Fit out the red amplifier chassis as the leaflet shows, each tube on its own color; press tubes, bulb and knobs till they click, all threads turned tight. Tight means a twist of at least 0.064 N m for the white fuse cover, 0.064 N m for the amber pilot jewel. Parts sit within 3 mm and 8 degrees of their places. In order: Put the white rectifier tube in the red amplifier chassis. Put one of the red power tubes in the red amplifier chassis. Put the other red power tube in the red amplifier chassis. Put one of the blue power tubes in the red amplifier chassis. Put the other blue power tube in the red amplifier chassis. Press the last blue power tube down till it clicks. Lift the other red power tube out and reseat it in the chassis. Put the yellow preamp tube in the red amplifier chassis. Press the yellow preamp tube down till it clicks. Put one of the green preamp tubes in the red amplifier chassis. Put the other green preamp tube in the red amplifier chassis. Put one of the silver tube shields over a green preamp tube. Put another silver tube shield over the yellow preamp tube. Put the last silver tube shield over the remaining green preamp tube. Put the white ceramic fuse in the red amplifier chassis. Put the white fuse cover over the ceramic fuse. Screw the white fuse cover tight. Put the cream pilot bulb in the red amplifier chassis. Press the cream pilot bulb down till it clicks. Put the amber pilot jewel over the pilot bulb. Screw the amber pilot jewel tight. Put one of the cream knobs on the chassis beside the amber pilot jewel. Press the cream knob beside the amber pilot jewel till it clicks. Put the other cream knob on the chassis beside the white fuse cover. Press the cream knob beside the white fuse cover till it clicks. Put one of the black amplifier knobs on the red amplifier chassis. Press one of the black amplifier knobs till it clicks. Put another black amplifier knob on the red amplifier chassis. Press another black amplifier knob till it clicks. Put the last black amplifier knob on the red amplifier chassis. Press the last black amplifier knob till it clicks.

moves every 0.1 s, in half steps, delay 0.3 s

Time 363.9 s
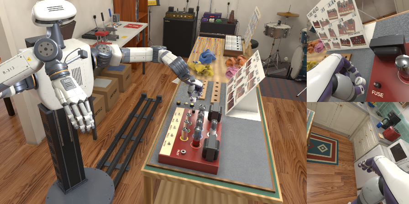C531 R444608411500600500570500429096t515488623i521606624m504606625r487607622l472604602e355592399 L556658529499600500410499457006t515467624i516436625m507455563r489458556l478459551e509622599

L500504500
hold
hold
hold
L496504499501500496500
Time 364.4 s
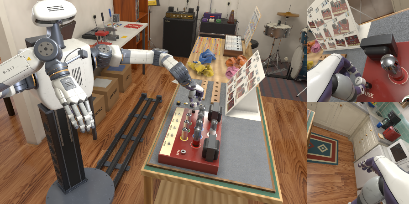C531 R444608411500600500570500429096t515488623i521606624m504606625r487607622l472604602e355592399 L557662526500600500409500458006t515467624i516436625m507455563r489458556l478459551e511625595

L495506496503500492500
L495506496
L498506499
L500508500
L500510500
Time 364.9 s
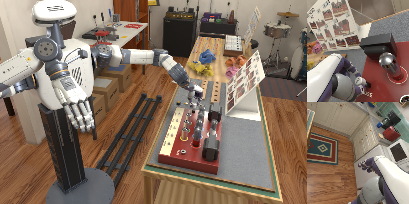C531 R444608411500600500570500429096t515488623i521606624m504606625r487607622l472604602e355592399 L556663525503600501409503458006t515467624i516436625m507455563r489458556l478459551e511625595

L500512500
L500512500
L500512500
L500512500
L500512500
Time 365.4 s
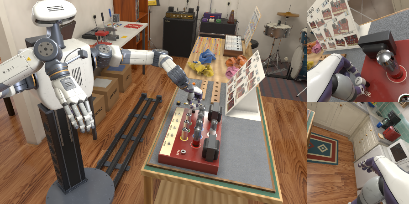C531 R444608411500600500570500429096t515488623i521606624m504606625r487607622l472604602e355592399 L556666525503600501409503458006t515467624i516436625m507455563r489458556l478459551e511626595

L500512500
L500500500
hold
hold
hold
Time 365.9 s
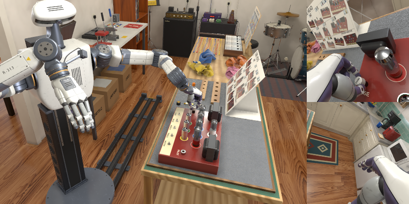C531 R443608411500600500570500429096t515488623i521606624m504606625r487607622l472604602e355592399 L556667525503600501409503458006t515466624i516436625m507455563r489458556l478459551e510627595

hold
hold
L500500500502544501500
L500502500504588501500t502486496i502516495
L499500504504612501500t503484495i502517494
L499502504501612503500t503483494i503518494r500499500
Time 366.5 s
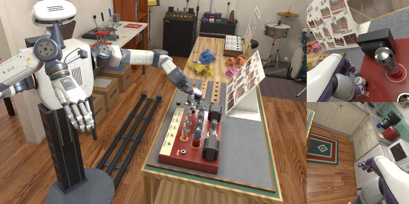C531 R443608411500600500570500429096t515488623i521606624m504606625r487607622l472604602e355592399 L556667525503600501408503460006t515467624i516436625m507455563r489458556l478459551e510627595

L499502502501606503500
L499500502501598503500
L499500502501592503500t501484495
L500500500499588502500
L500500500499584502500
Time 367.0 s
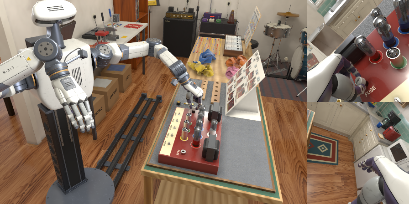C531 R443608411500600500570500429096t515488623i521606624m504606625r487607622l472604602e355592399 L556667526503600503413501549005t516466624i516436625m507455563r490457556l478459550e501616612

L502500501501586503500
L502502501501586503500
L502502501502592501500
L502502501502602501500e539538439
L502502501504610501500
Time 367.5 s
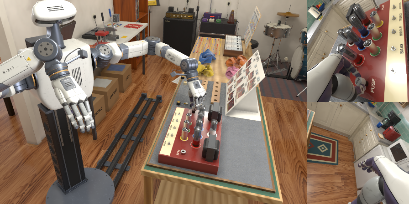C531 R443608411500600500570500429096t515488623i521606624m504606625r487607622l472604602e355592399 L556667526502600502469499595006t516467624i516437625m507455563r490457556l478459550e500614614

L502502501504614501500
L503502499504614501500
L503502499506614502500
L503502499506604502500e532500392
L501500498504570499500
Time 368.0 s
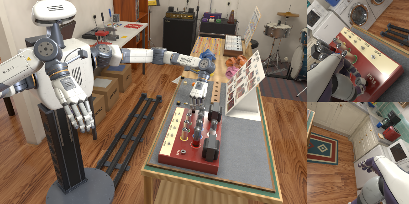C531 R444608411500600500570500429096t515488623i521606624m504606625r487607622l472604602e355592399 L557667526503600501557498582006t516467624i516437625m507455563r490457556l478459550e510624598

L502500501504540499500
L502500501503522499500
L502500501503520499500
L500502500503520499500e504484489
L502502501503520499500e503478491
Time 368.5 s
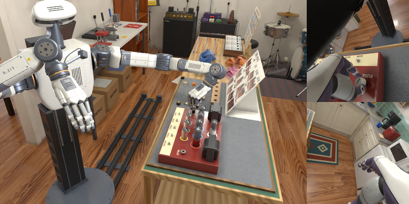C531 R444608411500600500570500429096t515488623i521606624m504606625r487607622l472604602e355592399 L557667526502600501595498531006t516467624i516437625m507455563r490457556l478459550e516625577

L502500501500518500500t501482494e505472491
L502502501500518500500
L502502501500518500500e503476491
L501502498503518499500
L503500499503518499500e502476488
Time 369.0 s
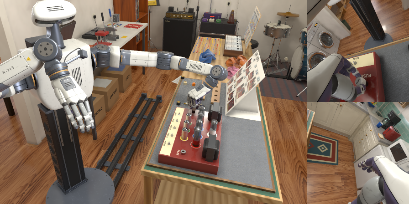C531 R443608411500600500570500429096t515488623i521606624m504606625r487607622l472604602e355592399 L557667526502600501599498515006t516467624i516437625m507455563r490457556l478459550e518621573

L502502501500516500500
hold
hold
hold
Lt501490497i501510497
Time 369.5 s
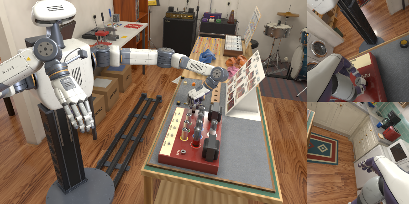C531 R443608411500600500570500429096t515488623i521606624m504606625r487607622l472604602e355592399 L557667526502600501600498500006t516467624i516437625m507455563r490457556l478459550e518617570

Lt500499500i500501500
Lt500502500i500498500
L500500500t500504500i500496500
Lt500509500i500494500m500501502r500501502l500501501
Li500494500m500501506r500502503l501502505
Lt500505500i500498500r501503504l501501504
Lt500501500m500500506r500501505
Li499501500m500500505r500500504l500501504
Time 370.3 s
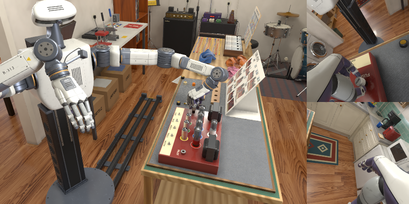C531 R444608411500600500570500429096t515488623i521606624m504606625r487607622l472604602e355592399 L557667526503600501600497500013t515472625i516432625m507455563r490457557l478459551e518617571

L496500499m499500504r500500504l500501504
L496500499500480500500r500500502l500501504
L496502499498438499500m500500502r500500502e493498549
L500502500496404499500m500500501
L499500502496388499500
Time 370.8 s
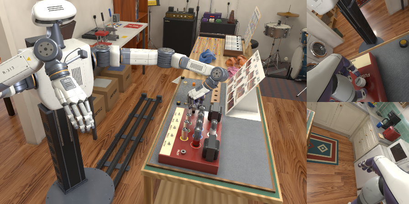C531 R444608411500600500570500429096t515488623i521606624m504606625r487607622l472604602e355592399 L557667526503600501600497500019t515476625i515430625m506456573r490459564l478461558e518617571

L499498502496384499500
L500498500496384499500
L500498500494382498500
L500498500495384496500
L500498500495388496500
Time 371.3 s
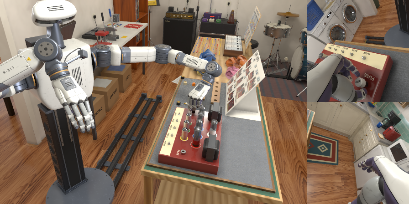C531 R444608411500600500570500429096t515488623i521606624m504606625r487607622l472604602e355592399 L556668526503600503565496576018t515476625i515430625m506457574r490459566l478461560e512617595

L500498500494398498500
L501500498494406498500
L499500497496412499500
L499500497497416497500
L500500500497418497500
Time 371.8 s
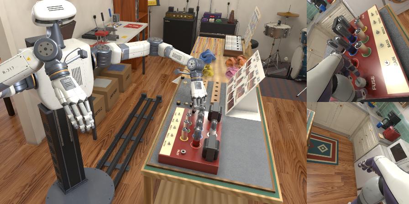C531 R443608411500600500570500429096t515488623i521606624m504606625r487607622l472604602e355592399 L557667526502600502485498599018t515476625i515430625m506457574r490459566l478461560e503614611

L500500500496414499500
L500500500496410499500
L503500499499402497500
Re502500501 L503500499499394497500e542510443
L503500499498386499500
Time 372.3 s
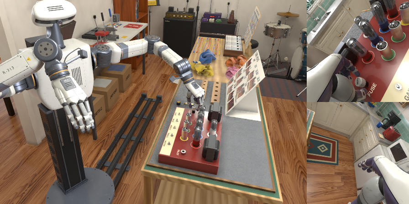C531 R443608411500600500570500429096t515488623i521606624m504606625r487607622l472604602e355592399 L556667526502600501418501557018t515476625i515430625m506457574r490459566l478461560e501613614

L502498501499384497500
L500500500498384499500
L498500499498384499500e543516398
L498500499500390500500
L498502499500402500500e528488416
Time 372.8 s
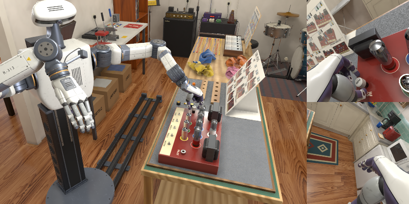C531 R443608411500600500570500429096t515488623i521606624m504606625r487607622l472604602e355592399 L557667526503600501403503477018t515476625i515430625m506457574r490459566l478461560e509616601

L498504499499412502500e523456430
Re502502501 L499498502500408500500e517432429
L499496502500396500500e511434427
L500496500498418499500
L501498498498460499500e502484475
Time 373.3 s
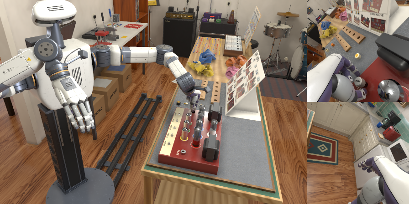C531 R444608411500600500570500429096t515488623i521606624m504606625r487607622l472604602e355592399 L557668526503600501464502407018t515476625i515430625m506457574r490459566l478461560e518611576

hold
hold
hold
Lt500494500i500505500
L500500500
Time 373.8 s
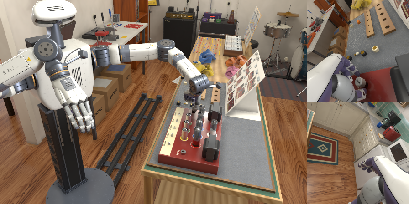C531 R444608411500600500570500429096t515488623i521606624m504606625r487607622l472604602e355592399 L557667526503600501509501400018t515476625i515430625m506457574r490459566l478461560e518605569

Lt500494500i500505500
Lt499495500i500505500
Lt499495500i500505500
Lt500500499i501505500
Lt500496499i500503499
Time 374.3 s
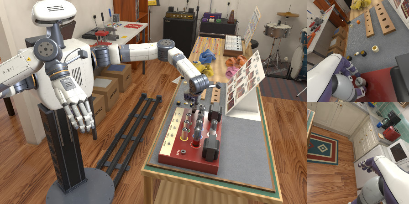C531 R444608411500600500570500429096t515488623i521606624m504606625r487607622l472604602e355592399 L556667526503600501508501400010t515471625i515434625m506457574r490459566l478461560e518605570

Lt501489497i501509497m500500499r500500499l501499499
Lt501482495i502515495m500500497r500500497l501499497
Lt502479493i503518494
L500500500502512501500m500500497r500500497l501500497e499492502
L500500500502552501500m500500497r500500497e495474520
L500500500502592501500i503518493m500500497l500500498
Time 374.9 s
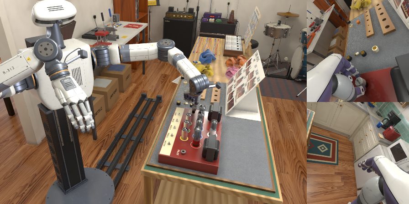C531 R444608411500600500570500429096t515488623i521606624m504606625r487607622l472604602e355592399 L556667526503600501508501400006t515469625i515438625m506456573r490459564l479461558e518606570

L499500502502610501500m500500497r500500497l500500498
L501500503503614503500
L502500501503616503500m500500497r500499497l500499498
L500500500504614501500
L500500500502614501500m500500497l500499498
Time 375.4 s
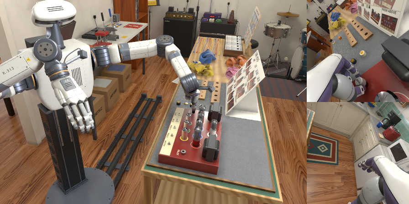C531 R443608411500600500570500429096t515488623i521606624m504606625r487607622l472604602e355592399 L556667526503600501449503414006t515468624i515438625m506456568r490459559l479461554e516602582

L500500500502614501500m500500497r499499499
L500500500502614501500
L501500498502612501500
L501500498501606503500m500499500r500499499l500499499
L501500498499596502500
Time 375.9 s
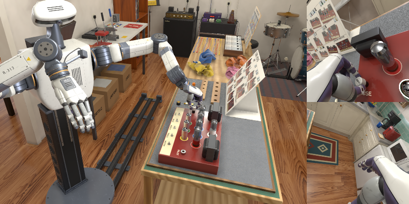C531 R444608411500600500570500429096t515488623i521606624m504606625r487607622l472604602e355592399 L556667526502600502400502497006t515467624i515438625m506456563r490458557l478459552e506608606

L501500498499590502500
L500500500502586501500
L501502498502582501500
L501502498502584501500
L501500498501586503500e521486471
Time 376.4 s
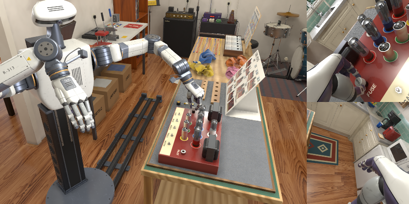C531 R444608411500600500570500429096t515488623i521606624m504606625r487607622l472604602e355592399 L556667526502600502432500574006t515468624i515438625m506455563r490457556l478458551e499611615

L500500500501588503500
L499502497504598501500e539478439
L498502499504606501500
L498500499504612501500e551480406
L498500499503614503500
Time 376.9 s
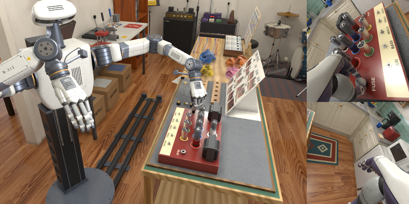C531 R444608411500600500570500429096t515488623i521606624m504606625r487607622l472604602e355592399 L557668526503600502500498600006t515468624i515438625m506455563r490457556l478458551e505609607

L498500499503616503500
L498502499506616502500e537496384
L498500499506616502500
L498500499506606502500e515490405
L498500499504568501500
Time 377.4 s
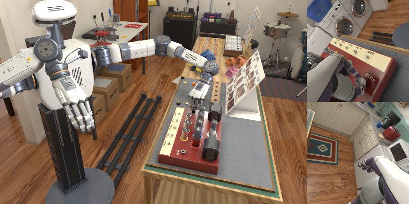C531 R444608411500600500570500429096t515488623i521606624m504606625r487607622l472604602e355592399 L557668526503600501577497564006t516468624i515439625m506455563r490457556l478458551e515606587

hold
hold
hold
Lt499481494i503516495
Lt499491498i501508498
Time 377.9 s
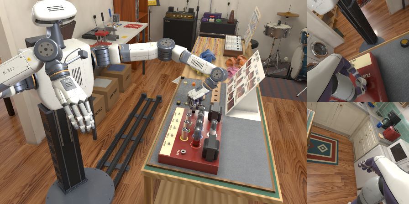C531 R444608411500600500570500429096t515488623i521606624m504606625r487607622l472604602e355592399 L556668525502600500600498500006t517468625i515439625m506455563r490457556l478458551e518605569

Lt501500500i500499500
Lt501502500i500498500
Lt501504500i500496500
Lt499507499i499492500m500501503r500501502l500501502
Li499494500m500502504r500501504l500501503
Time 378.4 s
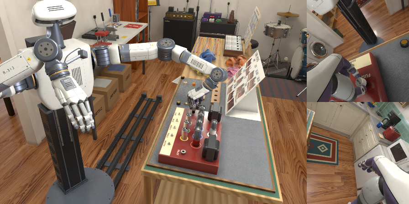C531 R444608411500600500570500429096t515488623i521606624m504606625r487607622l472604602e355592399 L556667525502600501600498500008t516470625i516438625m506455563r490457556l478458551e518605569

Lt499503499m500501507r500503505l501502506
Lt499500500m500500506r500501506l501501504
Lm500500502l500500503
Lm500500502r500499503l500500502
L502500501500472500500m500500502r500500502
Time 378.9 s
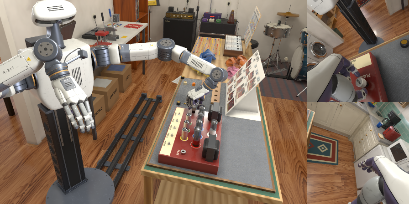C531 R443608411500600500570500429096t515488623i521606624m504606625r487607622l472604602e355592399 L556668525503600501600497500019t516477624i515430625m506457568r490459560l478460554e518605569

L502502501498430499500r500500502l501500501
L501502503496398499500m500500502l501500501
L499500504497386497500m500500502r500500501e474498610
L499498502496384499500l500501501
L498498499494384498500
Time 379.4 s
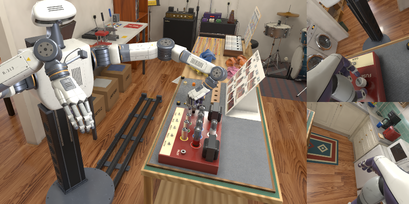C531 R443608411500600500570500429096t515488623i521606624m504606625r487607622l472604602e355592399 L556668525503600502598497521018t515477624i515430625m507457572r490459565l478460558e518605574

L501498498494386498500
L500498500495388496500
L500498500495396496500
L500498500494406498500
L501498498496414499500
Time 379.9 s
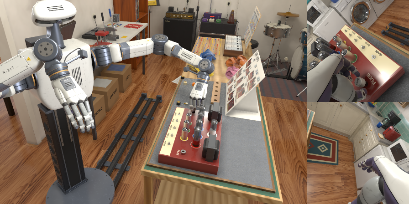C531 R443608411500600500570500429096t515488623i521606624m504606625r487607622l472604602e355592399 L557668526502600503527497596018t515477624i515430625m507457574r490459566l478461559e507608605

L501500498497418497500
L499500497497418497500
L498500499496418499500
L500498500496414499500
L502498501499414497500
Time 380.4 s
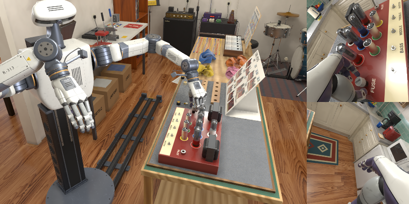C531 R443608411500600500570500429096t515488623i521606624m504606625r487607622l472604602e355592399 L557668526502600502457499590018t515477624i515430625m507457574r490459566l478461559e500611614

Re500502500 L503500499499408497500e528482463
L503500499498398499500
L503498499497388497500
L500500500499384497500e552468408
L500502500498384499500
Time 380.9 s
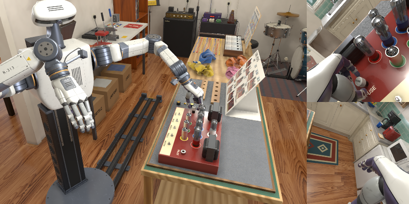C531 R443608411500600500570500429096t515488623i521606624m504606625r487607622l472604602e355592399 L556668526502600501404502529018t515477624i515430625m507457574r490459566l478461559e504608609

L502500501500384500500e543470392
L499502502500382500500
L499498502500382500500
L497500501498384499500
L498500499497386501500e515500422
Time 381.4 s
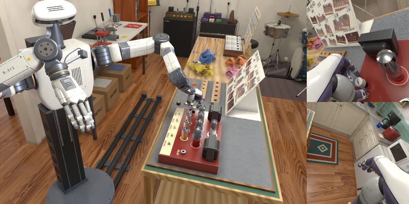C531 R443608411500600500570500429096t515488623i521606624m504606625r487607622l472604602e355592399 L557668526503600500417502444018t515477624i515430625m507457574r490459566l478461559e513603590

L498502499499400502500e509490433
L498500499500442500500
L498500499500480500500
hold
hold
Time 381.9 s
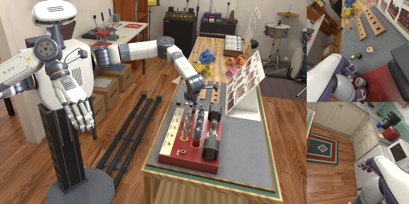C531 R444608411500600500570500429096t515488623i521606624m504606625r487607622l472604602e355592399 L557668526503600502505501400018t515477624i515430625m507457574r490459566l478461559e518602569

Lt499497500i500503500
Lt499495500i500504500
Lt500495500i500505500
Lt500495500i500505500
Lt500496500i500505500
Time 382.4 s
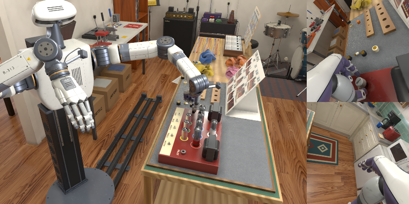C531 R444608411500600500570500429096t515488623i521606624m504606625r487607622l472604602e355592399 L556668526503600501509501400017t515476624i515431625m507457574r490459566l478461559e518602569

Lt500496500i501505500
Lt500501500i501505500
Lt501494498i501506498
Lt501487496i501512496m500500497r500500497l501499498
Lt502480493i503517493
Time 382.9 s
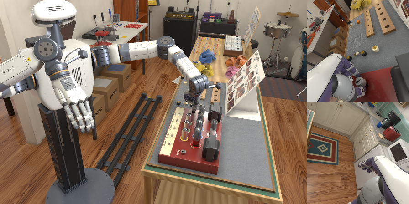C531 R443608411500600500570500429096t515488623i521606624m504606625r487607622l472604602e355592399 L556668526503600501508501400008t515470625i516438626m507457574r490459566l478461559e518602569

L500500500500502500500t502481494m500500497r500500497l501500497
L502500501502534501500t502481494i503517494m500500497r500500497l500500498
L502498501502576501500m500500497r500500497l500500498
L502498501502582501500m500500497r500500497l500500498
L500500500502562501500e492492540
L500500500502544501500m500500497r500499497l501499498
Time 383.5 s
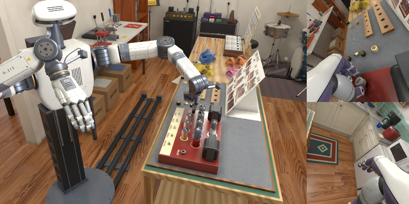C531 R443608411500600500570500429096t515488623i521606624m504606625r487607622l472604602e355592399 L556668526503600502493502400006t514469624i516439625m507457569r490460562l479460556e518601572

L500500500500538500500
L502500501500538500500m500500497r500499498l500499498
L502500501502540501500
L502500501502562501500e486496544
L502500501501588503500t503482494m500499499r499499499l500499499
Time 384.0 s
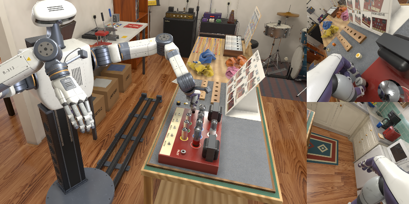C531 R444608411500600500570500429096t515488623i521606624m504606625r487607622l472604602e355592399 L556668526503600502449503414006t515468624i516439625m507457566r490459558l479460553e516600579

L500500500501606503500
L500500500502614501500
L501500498502616501500
L501500498502614501500
L499500497502608501500
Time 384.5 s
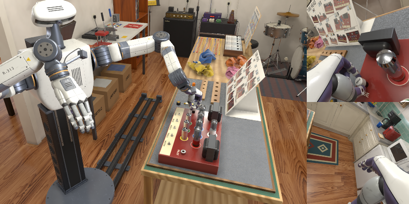C531 R443608411500600500570500429096t515488623i521606624m504606625r487607622l472604602e355592399 L557668526502600502409502460006t515468624i516439625m507456563r490458557l478458551e512602594

L499500497502596501500
L498500499502590501500
L498500499501586503500
L498500499501584503500
L498500499502584501500
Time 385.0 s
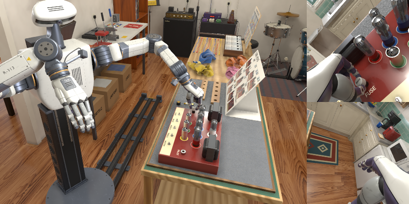C531 R444608411500600500570500429096t515488623i521606624m504606625r487607622l472604602e355592399 L557668526503600502414501551006t515468624i516439625m507456563r490458557l478458551e501610613

L498500499502584501500
L498500499502586501500
L498500499501592503500
L498500499503602503500
L498500499503608503500
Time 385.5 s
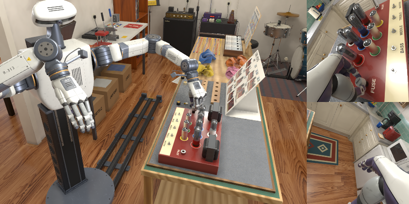C531 R444608411500600500570500429096t515488623i521606624m504606625r487607622l472604602e355592399 L557668526503600502477499597006t516468624i516439625m507456563r490458557l478458551e502610611

L498500499504612501500
L497500501504614501500e544490395
L497500501504616501500
L497500501504618501500e532490386
L497500503506616502500e523490394
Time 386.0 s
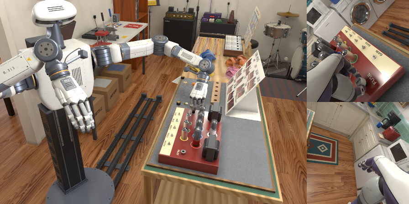C531 R444608411500600500570500429096t515488623i521606624m504606625r487607622l472604602e355592399 L557668526503600501554497584006t516468624i516439625m507456563r490458557l478458551e511608596

L499500504506588502500t498482494m500499499r500499499
L499500504504544501500
L499500502500494500500t493482494i503518493
hold
Lt491482494
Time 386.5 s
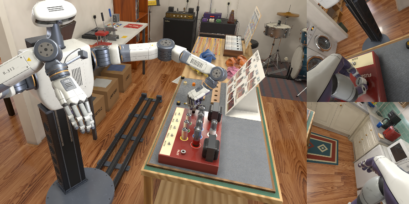C531 R444608411500600500570500429096t515488623i521606624m504606625r487607622l472604602e355592399 L556668525503600501600497505006t522468624i515439625m507455563r490458556l478458551e518606570

hold
hold
Lt494486496i502515495
R499500502 L499498504t497495499i501506499
Lt500501500i500499500
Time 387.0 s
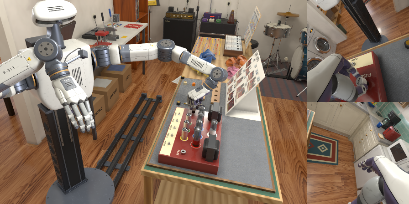C531 R444608411500600500570500429096t515488623i521606624m504606625r487607622l472604602e355592399 L556668525502600501600498508007t521468624i515439625m507455562r490457556l478458551e518606571

Lt500503500i500497500
Lt500504500i500496500
Lt497511500i500488500m500500502r500501502l500500502
Lt496509500i500490500m500502507r500502506l500501503
Lt496506500m499500507r500501504l500501503
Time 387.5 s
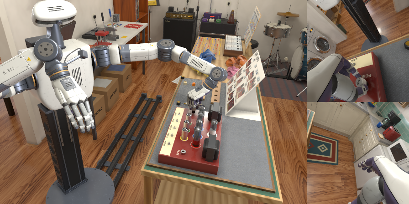C531 R444608411500600500570500429096t515488623i521606624m504606625r487607622l472604602e355592399 L556668525502600501600497508010t521471625i515437626m507455562r490457556l478458551e518606571

Lt497502500m499500506l501502505
Lt498500500m500500505r500502504
Lm500501504l501501504
Lt499500500l500500502
Lr500500502
